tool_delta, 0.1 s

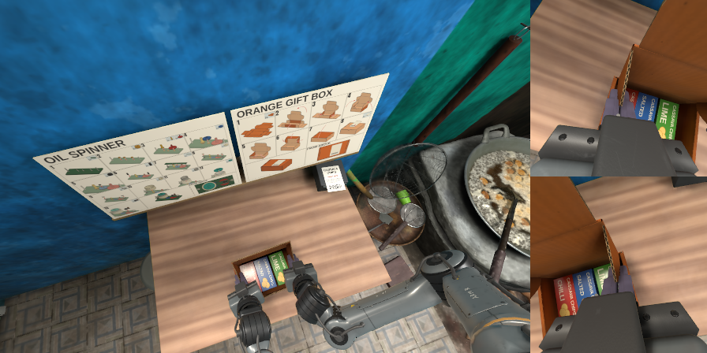R 94 861 70, -14 79 60, 98 2 22, 6. L -83 859 10, -28 78 56, 89 -1 45, 6. Base. Head -12 66. Camera 1843, 0 91 41, 100 0 0

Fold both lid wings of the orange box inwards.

R480498503500526505494 L480498503500526496494 B500500500
